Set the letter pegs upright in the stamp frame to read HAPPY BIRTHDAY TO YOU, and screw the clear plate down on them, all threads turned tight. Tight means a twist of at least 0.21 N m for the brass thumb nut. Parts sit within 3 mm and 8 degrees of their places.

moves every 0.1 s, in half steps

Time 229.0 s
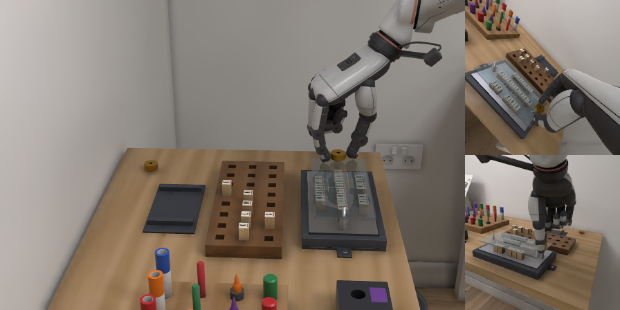C526 R547639538499600500402499482017t519540677i525593679m509563602r486558590l469557581e622541462

Rt483506500i515495500
Rt484509500i515491500
Rt492509499i508491499
Rt500509499i500492498
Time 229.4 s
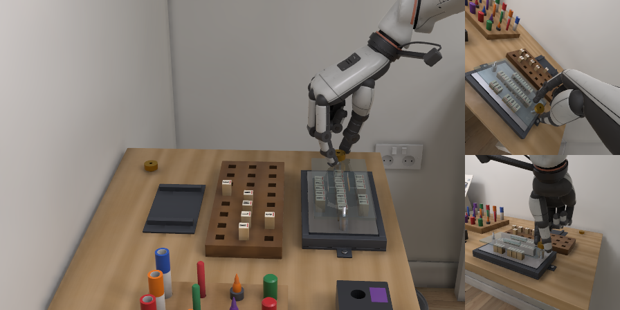C526 R547639538499600500402499482002t502549677i541583679m509563602r486558590l469557581e622541462

Rt506509499i495492498
Rt507507500i495493499
Rt506503500i496495499
Rt507502500i496496499
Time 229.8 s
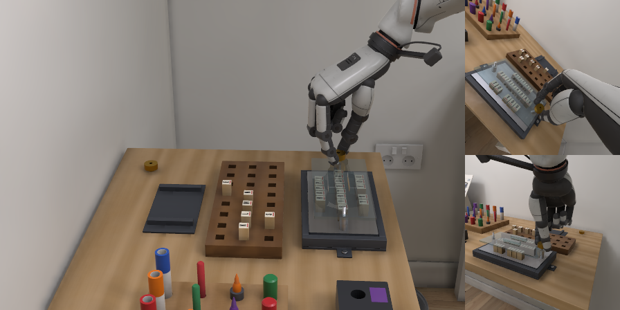C526 R547639538499600500402499482000t505552677i538581679m509563602r486558590l469557581e622541462

Rt508502499i495497498
Rt510502499i494498498
Rt511502499i493497498
Rt512503499i492496498
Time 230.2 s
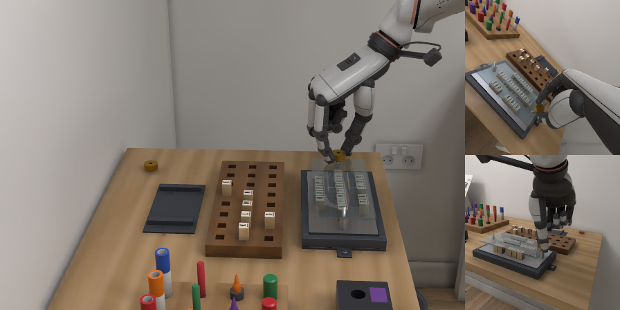C526 R547639538499600500402499482006t512547677i531586679m509563602r486558590l469557581e622541462

Rt511504498i492495498
Rt510505498i493494498
Rt508507498
Rt503497500i498502500
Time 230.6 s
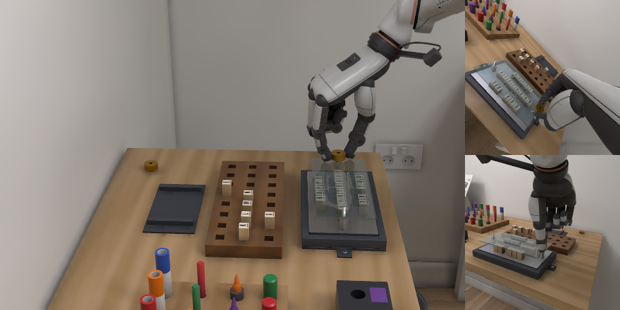C526 R547639538498600500402499482010t520544677i522589679m509563602r486558590l469557581e622541462

Rt502495500i500505500
Rt499495500i502504500
Rt492499500i508501500
Rt485504500i514496500
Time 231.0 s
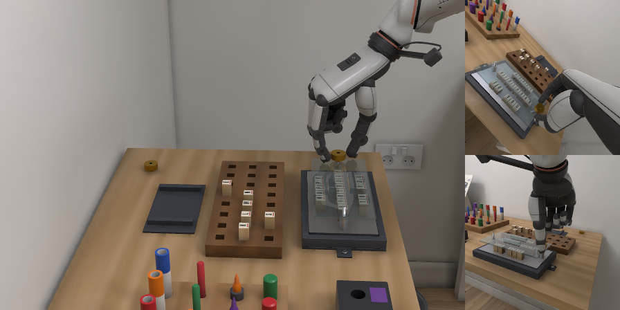C526 R547639538499600500402499482016t516540677i527592679m509563602r486558590l469557581e622541462

Rt483509500i516492500
Rt488509500i511491500
Rt497509500i504492499
Rt504509499i497492498
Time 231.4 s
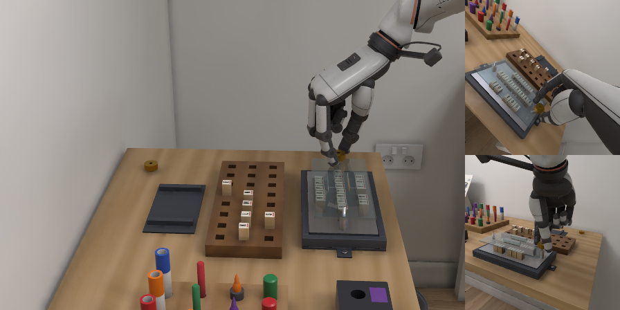C526 R547639538499600500402499482000t502551677i541582678m509563602r486558590l469557581e622541462

Rt507508499i495492498
Rt507504500i496495499
Rt507502500i496496499
Rt507502500i495497499
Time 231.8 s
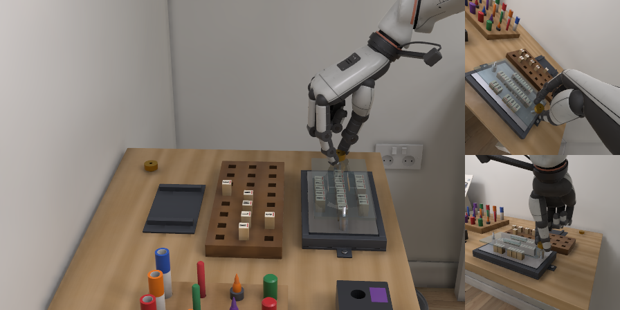C526 R547639538499600500402499482000t506552677i537582679m509563602r486558590l469557581e622541462

Rt509501499i494497498
Rt511502499i493497498
Rt512502499i492497498
Rt512504499i492496498
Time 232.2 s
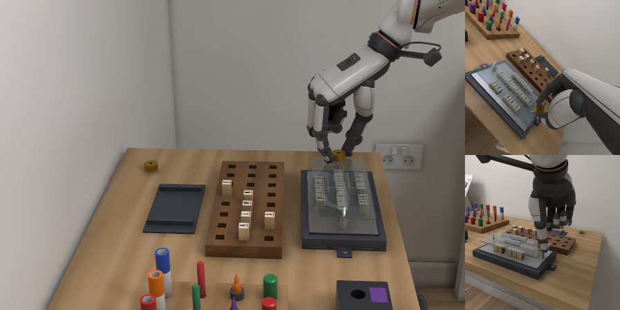C526 R547639538498600500402499482008t513546677i529588679m509563602r486558590l469557581e622541462

Rt511505498i493494498
Rt509506498i495493498
Rt504498500i497501500
Rt501495500i499504500
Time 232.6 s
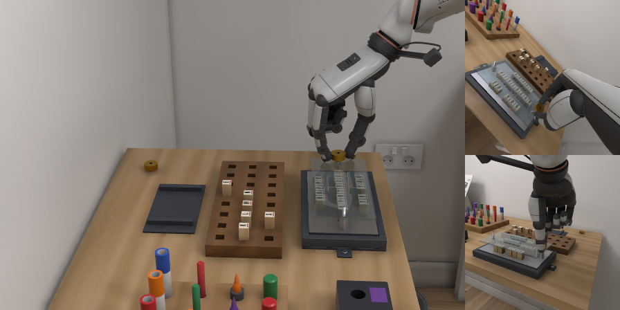C526 R547639538498600500402499482011t521544677i522589679m509563602r486558590l469557581e622541462

Rt500495500i501504500
Rt495497500i506503500
Rt487502500i512499500
Rt483507500i516494500
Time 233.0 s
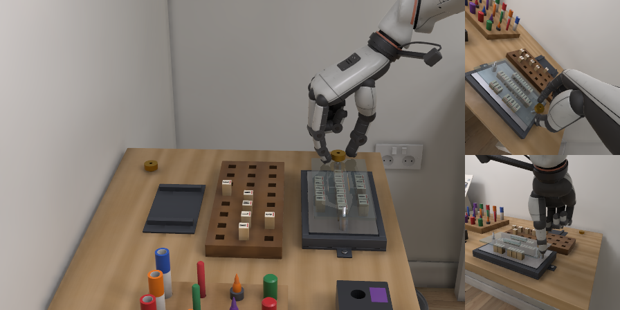C526 R547639538499600500402499482015t512541677i532592679m509563602r486558590l469557581e622541462

Rt485509500i514491500
Rt493509499i506491499
Rt502509499i499491498
Rt507509499i495491498
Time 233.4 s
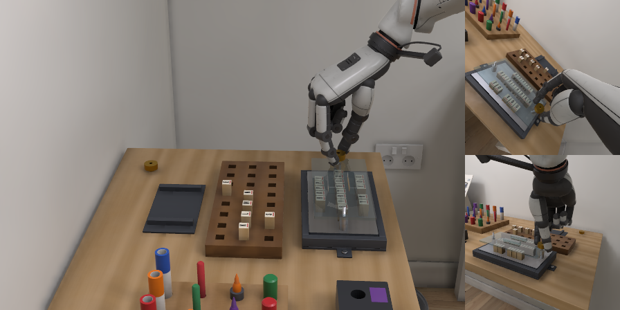C526 R547639538499600500402499482000t502551676i541582678m509563602r486558590l469557581e622541462

Rt507505500i495494499
Rt506503500
Rt507503500i495496498
Rt509502500i495497498
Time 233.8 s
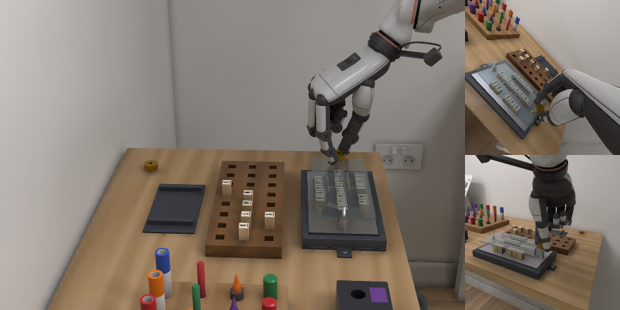C526 R547639538499600500402499482001t506551677i537583679m509563602r486558590l469557581e622541462

Rt510502499i493497498
Rt511502499i492497498
Rt512503498i492496498
Rt511505498i493495498
